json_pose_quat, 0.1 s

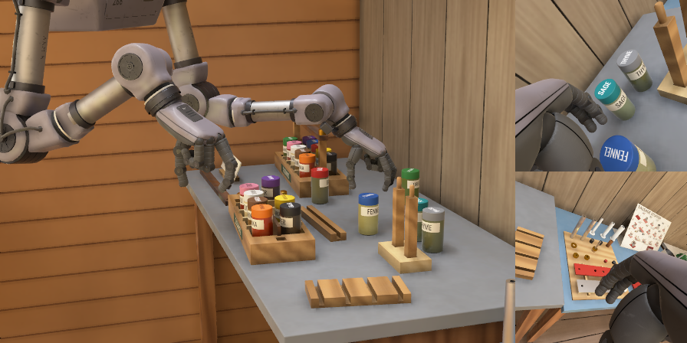R 385 -300 269, 0 1 -100, 100 0 0, 63, tips 14 8 124, 24 85 125, 5 85 126, -11 40 66, -27 38 59. L 518 293 122, 0 0 -100, -99 -17 0, 62, tips 15 -9 125, 24 -85 126, 5 -85 126, -11 -40 66, -27 -38 59. Base. Camera 954 -1397 588, -38 89 -24, 92 39 -3
{"right": {"position": [0.385, -0.300, 0.269], "rotation": [0.002, -0.709, -0.706, -0.003], "gripper": 0.063, "thumb": [0.014, 0.008, 0.124], "index": [0.024, 0.085, 0.125], "middle": [0.005, 0.085, 0.126], "ring": [-0.011, 0.040, 0.066], "little": [-0.027, 0.038, 0.059]}, "left": {"position": [0.518, 0.293, 0.122], "rotation": [0.000, 0.763, -0.646, 0.000], "gripper": 0.062, "thumb": [0.015, -0.009, 0.125], "index": [0.024, -0.085, 0.126], "middle": [0.005, -0.085, 0.126], "ring": [-0.011, -0.040, 0.066], "little": [-0.027, -0.038, 0.059]}, "base": [0.000, 0.000, 0.000]}

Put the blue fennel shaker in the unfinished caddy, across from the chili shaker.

{"right": {"rotation": [0.001, -0.708, -0.707, -0.001], "thumb": [0.015, 0.008, 0.124], "ring": [-0.012, 0.040, 0.066]}, "left": {"position": [0.518, 0.293, 0.118], "rotation": [0.001, 0.767, -0.641, 0.000], "gripper": 0.061, "middle": [0.005, -0.084, 0.126], "little": [-0.027, -0.038, 0.060]}}
